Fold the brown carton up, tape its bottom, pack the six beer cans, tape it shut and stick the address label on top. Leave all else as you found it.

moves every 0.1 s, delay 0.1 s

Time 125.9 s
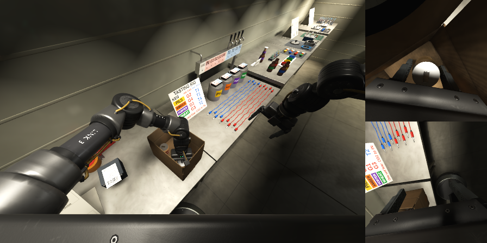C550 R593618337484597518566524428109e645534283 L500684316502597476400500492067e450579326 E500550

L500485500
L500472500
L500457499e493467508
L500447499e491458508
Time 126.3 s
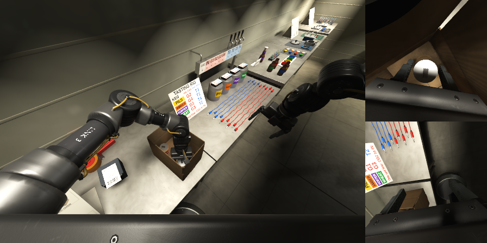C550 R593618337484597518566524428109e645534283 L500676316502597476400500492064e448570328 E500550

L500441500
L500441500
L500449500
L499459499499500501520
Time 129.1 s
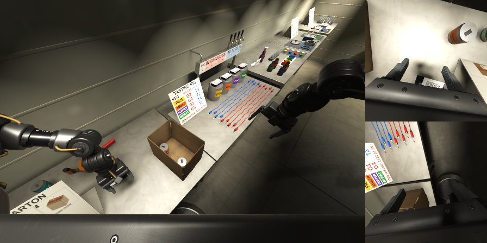C550 R593618337484597518566524428109e646534283 L429667286516597482425500433084e364569295 E500550

B457500503
B447499505
B443499504
B445499502
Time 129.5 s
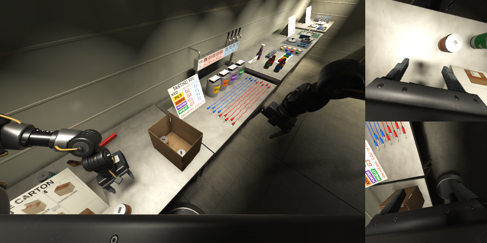C550 R593618337484597518566524428109e645534280 L428667287516597482425500434084e364569293 E500550

B453499500
B465499501
B479499500
hold
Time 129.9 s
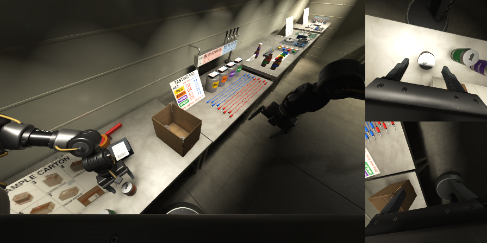C550 R593617337484597518566524429109e645534284 L428667287516597482425500433084e364569297 E500550

hold
hold
hold
hold
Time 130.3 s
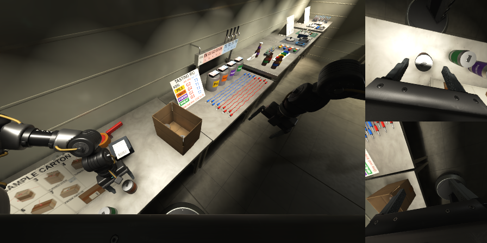C550 R593618337484597517566524428109e646534282 L429667286516597482425500434084e365569295 E500550

hold
hold
hold
hold
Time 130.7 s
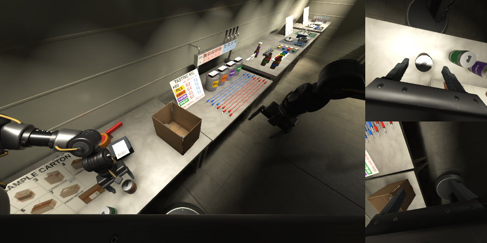C550 R593617337484597518566524428109e645534283 L428667287516597482425500434084e364569296 E500550

hold
L499487500 B500500500
L499474501
L499471501
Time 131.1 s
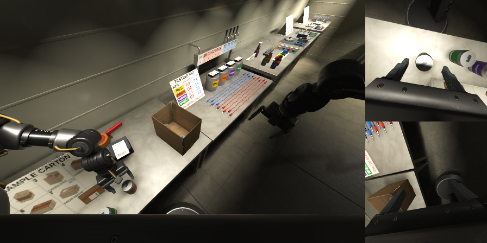C550 R593618337484597518566524428109e645534283 L428663287516597482425500433084e363565296 E500550

L500475501499499500500
L502479504496495498500
L504486506493490497500
L504504505490481497500
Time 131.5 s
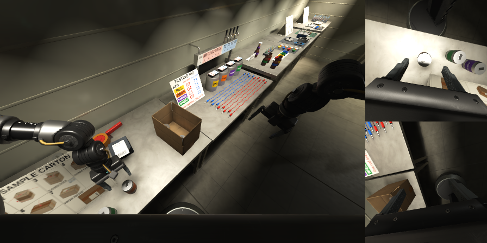C550 R593618337484597518566524428109e645534283 L429653288519596480429499430084e361559294 E500550

L503520502490474497500
L501516496496468500500e489512482
L498505492503468505500e488504482
L499510493507474506500e494508489
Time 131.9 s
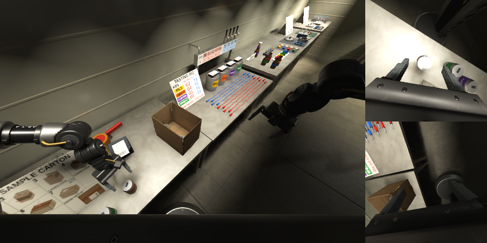C550 R593618337484597518566524428109e646534283 L430658288528594481462492408084e357563287 E500550

L502523498508482506500e500518498
L502527501506490504500e505521501
L501524502
L500517501501499500500
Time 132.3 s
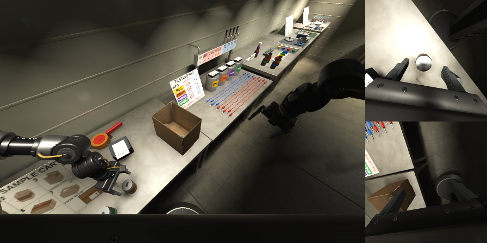C550 R593617337484597518566524428109e645534283 L430667287524597496485499401084e358571288 E500550

L500510500
L500504499501500500500
hold
L500499500
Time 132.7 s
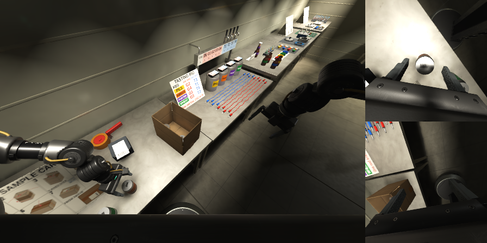C550 R593617337484597518566524428109e646534283 L430671287524597497485500401084e359573287 E500550

hold
hold
hold
L500515499
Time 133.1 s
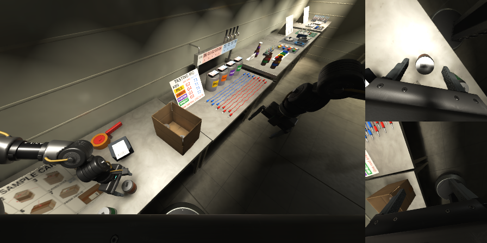C550 R593617337484597518566524428109e645534283 L430670287524597497485500401084e358573287 E500550

L501530500500500500487
L500535500
L500532500500500500468
L500519500
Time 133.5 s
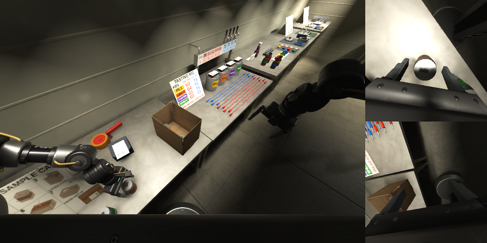C550 R593617337484597518566524428109e645534283 L430680287524597496485500401082e360579287 E500550

L500506500
hold
L500499500
L500490500500500500494
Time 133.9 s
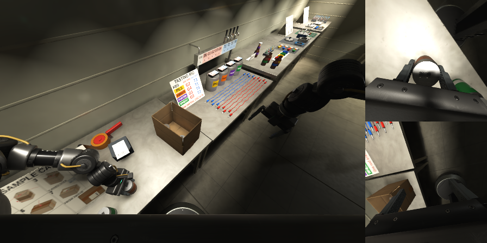C550 R593617337484597518566524428109e645534283 L430685287524597496485500401057e361582287 E500550

L500480500e497486503
L502471501
L505464503500499500500
L513454509498498499500
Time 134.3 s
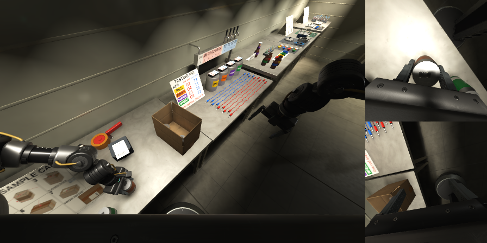C550 R593617337484597518566524428109e646534283 L431676287524597497486500401057e360575288 E500550

L522447515494495496500
L531448522489491493500e513466525
L539454528486489491500e517469527
L544459533484488491500
